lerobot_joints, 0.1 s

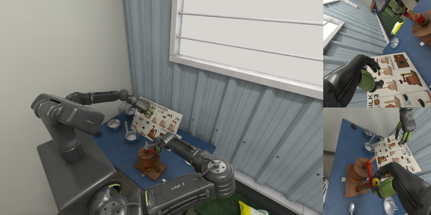R joints 104 30 -113 115 79 -36 25, 405 14 218, 0 0 -100, 39 92 0, 22, tips 16 28 124, 24 65 126, 6 65 125, -10 42 57, -22 41 52. L joints 80 70 -79 104 96 -41 -50, 541 275 280, 50 5 -87, -33 94 -13, 32, tips 15 -23 124, 23 -70 125, 7 -70 126, -10 -40 66, -22 -39 60. Torso joints 452. Base. Camera 6 -424 961, 56 59 -58, 73 -68 2
{"right_j1.pos": 103.9, "right_j2.pos": 29.6, "right_j3.pos": -113.1, "right_j4.pos": 114.8, "right_j5.pos": 79.0, "right_j6.pos": -35.6, "right_j7.pos": 24.8, "right_grip.pos": 23, "right_thumb_x.pos": 15.5, "right_thumb_y.pos": 28.1, "right_thumb_z.pos": 124.3, "right_index_x.pos": 23.7, "right_index_y.pos": 64.7, "right_index_z.pos": 125.6, "right_middle_x.pos": 5.6, "right_middle_y.pos": 64.8, "right_middle_z.pos": 125.5, "right_ring_x.pos": -10.1, "right_ring_y.pos": 41.5, "right_ring_z.pos": 56.6, "right_little_x.pos": -21.7, "right_little_y.pos": 41.0, "right_little_z.pos": 51.7, "left_j1.pos": 80.2, "left_j2.pos": 70.1, "left_j3.pos": -79.1, "left_j4.pos": 104.0, "left_j5.pos": 96.4, "left_j6.pos": -40.9, "left_j7.pos": -49.6, "left_grip.pos": 33, "left_thumb_x.pos": 14.9, "left_thumb_y.pos": -23.4, "left_thumb_z.pos": 124.2, "left_index_x.pos": 23.4, "left_index_y.pos": -69.9, "left_index_z.pos": 125.4, "left_middle_x.pos": 6.5, "left_middle_y.pos": -70.1, "left_middle_z.pos": 125.6, "left_ring_x.pos": -10.2, "left_ring_y.pos": -40.4, "left_ring_z.pos": 65.7, "left_little_x.pos": -21.6, "left_little_y.pos": -38.8, "left_little_z.pos": 59.9, "t1.pos": 452.1, "forward.pos": 0.0, "left.pos": 0.0, "turn_left.pos": 0.0}

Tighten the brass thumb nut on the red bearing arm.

{"right_j1.pos": 102.9, "right_j2.pos": 28.6, "right_j3.pos": -111.5, "right_j4.pos": 119.4, "right_j5.pos": 61.9, "right_j6.pos": -44.9, "right_j7.pos": 54.2, "right_grip.pos": 7, "right_thumb_x.pos": 15.5, "right_thumb_y.pos": 44.1, "right_thumb_z.pos": 119.3, "right_index_x.pos": 22.0, "right_index_y.pos": 55.0, "right_index_z.pos": 122.1, "right_middle_x.pos": 5.6, "right_middle_y.pos": 56.9, "right_middle_z.pos": 122.5, "right_ring_x.pos": -10.1, "right_ring_y.pos": 43.5, "right_ring_z.pos": 55.6, "right_little_x.pos": -21.7, "right_little_y.pos": 42.0, "right_little_z.pos": 50.7, "left_j1.pos": 80.3, "left_j2.pos": 70.1, "left_j3.pos": -79.1, "left_j4.pos": 104.0, "left_j5.pos": 96.3, "left_j6.pos": -40.9, "left_j7.pos": -49.4, "left_grip.pos": 33, "left_thumb_x.pos": 15.0, "left_thumb_y.pos": -23.4, "left_thumb_z.pos": 124.2, "left_index_x.pos": 23.4, "left_index_y.pos": -70.2, "left_index_z.pos": 125.4, "left_middle_x.pos": 6.3, "left_middle_y.pos": -71.0, "left_middle_z.pos": 125.2, "left_ring_x.pos": -10.3, "left_ring_y.pos": -40.4, "left_ring_z.pos": 65.6, "left_little_x.pos": -21.1, "left_little_y.pos": -39.3, "left_little_z.pos": 59.7, "t1.pos": 452.2, "forward.pos": 0.1, "left.pos": 0.0, "turn_left.pos": 0.0}
